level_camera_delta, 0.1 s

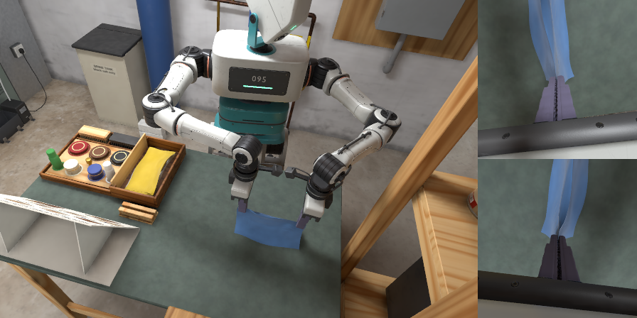R 68 800 545, 3 100 1, -27 2 -96, 2. L 246 798 493, -5 100 1, 27 0 96, 2. Base. Camera 898, 5 73 69, 100 -7 0

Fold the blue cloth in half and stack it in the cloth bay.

R500474508501503500501 L499474504500503500501 B500500500
